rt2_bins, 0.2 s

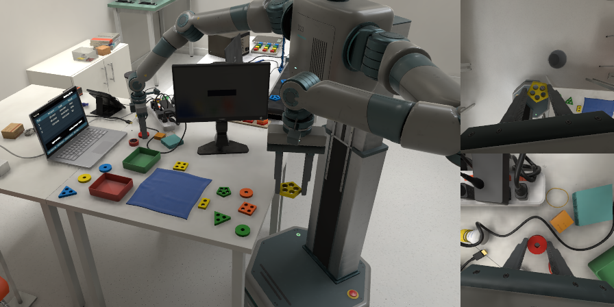R 510 -688 13, -1 0 -100, 15 99 0, 50. L 408 329 358, 0 0 -100, 84 -54 0, 53. Base. Camera 901 963 970, -38 -75 -54, -89 46 0

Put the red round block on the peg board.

0 128 128 144 128 128 128 175 128 128 128 128 128 128 170 128 128 128
